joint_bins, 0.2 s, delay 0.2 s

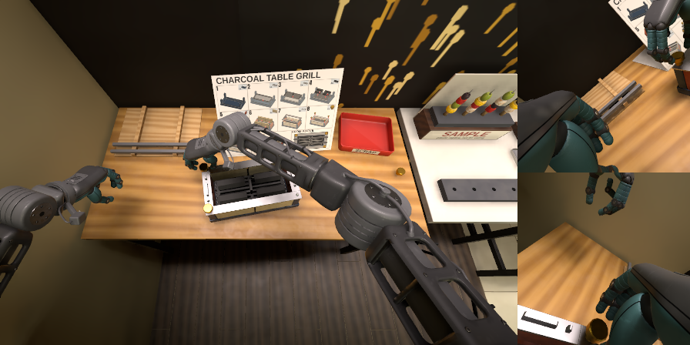R joints 61 -4 -80 50 86 -49 -44, 543 178 144, 1 3 -100, 7 100 3, 38, tips 15 20 125, 24 74 125, 6 74 126, -10 41 65. L joints -25 54 15 120 50 -57 8, 436 411 194, 0 0 -100, -99 16 0, 24, tips 15 -27 124, 24 -67 125, 6 -66 125, -10 -40 66. Torso joints 724. Base. Head 1 66. Camera 219 1 825, 40 0 -91, 1 -100 0

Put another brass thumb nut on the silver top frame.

128 162 123 174 101 134 180 102 128 128 128 128 128 128 128 128 128 128 127 129 128 128 128 128 128 128 128 64 128 128 128 128 128 128 128 128 128 128 128 128 128 128 128 128 128 128
